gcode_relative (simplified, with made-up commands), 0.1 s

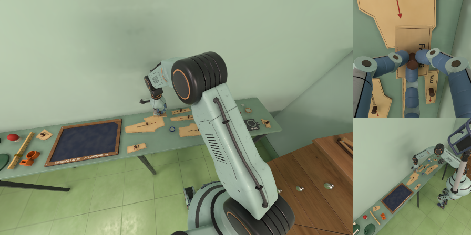R 533 226 92, 0 1 -100, 86 -52 0, 11, tips 0 -13 146, 12 7 146, -12 6 147. Base. Camera 42 197 713, 57 -10 -82, -17 -98 0

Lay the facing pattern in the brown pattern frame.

G91 G1 X0.0 Y0.0 Z0.0 A0.0 B0.0 C0.0 S0.0
M100 (base) -0.2 15.4 0.0
